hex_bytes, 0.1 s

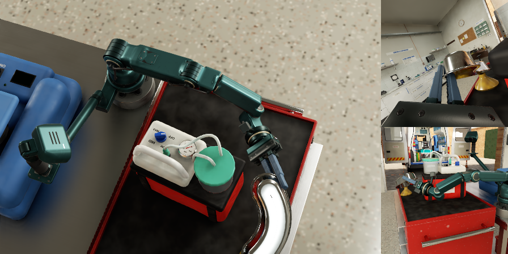R 105 1445 455, 29 -25 -92, -78 50 -38, 8. Camera 1589, -7 92 39, 100 8 0

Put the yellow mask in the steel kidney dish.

7C38227F6800800800FF8
